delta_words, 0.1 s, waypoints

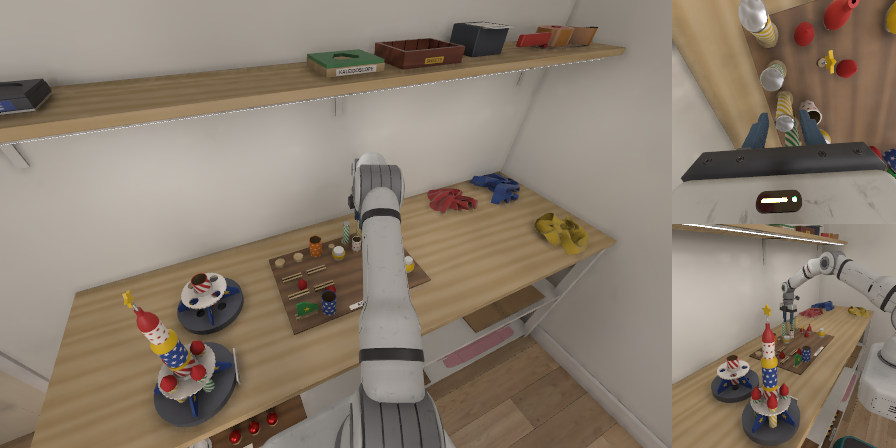R 90 703 816, 0 100 0, 25 0 -97, 44. Camera 1586, 0 66 75, 100 0 0

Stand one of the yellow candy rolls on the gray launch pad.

R right 0 close 26
